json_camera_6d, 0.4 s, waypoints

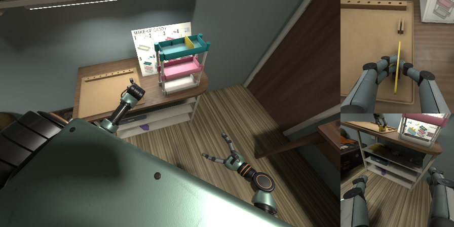R 234 168 648, -54 -47 69, 74 -66 13, 126, tips 0 -75 146, 12 74 147, -12 74 147. L -233 -140 824, -28 -16 95, 94 -27 23, 0, tips 0 9 145, 12 -6 146, -12 -7 146. Base. Camera 677, 0 -52 -86
{"right": {"position": [0.234, 0.168, 0.648], "rotation": [-0.395, -0.583, -0.710, 0.740, -0.660, 0.131], "gripper": 0.126, "thumb": [0.000, -0.075, 0.146], "index": [0.012, 0.074, 0.147], "middle": [-0.012, 0.074, 0.147]}, "left": {"position": [-0.233, -0.140, 0.824], "rotation": [-0.216, -0.951, -0.223, 0.937, -0.266, 0.228], "gripper": 0.000, "thumb": [0.000, 0.009, 0.145], "index": [0.012, -0.006, 0.146], "middle": [-0.012, -0.007, 0.146]}, "base": [0.000, 0.000, 0.000]}

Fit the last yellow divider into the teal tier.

{"right": {"position": [0.234, 0.168, 0.648], "rotation": [-0.396, -0.583, -0.710, 0.739, -0.661, 0.130], "gripper": 0.126, "thumb": [0.000, -0.075, 0.146], "index": [0.012, 0.074, 0.147], "middle": [-0.012, 0.074, 0.147]}, "left": {"position": [-0.233, -0.149, 0.809], "rotation": [-0.216, -0.951, -0.223, 0.937, -0.266, 0.227], "gripper": 0.000, "thumb": [0.000, -0.010, 0.134], "index": [0.012, 0.010, 0.139], "middle": [-0.012, 0.007, 0.139]}, "base": [0.000, 0.000, 0.000]}
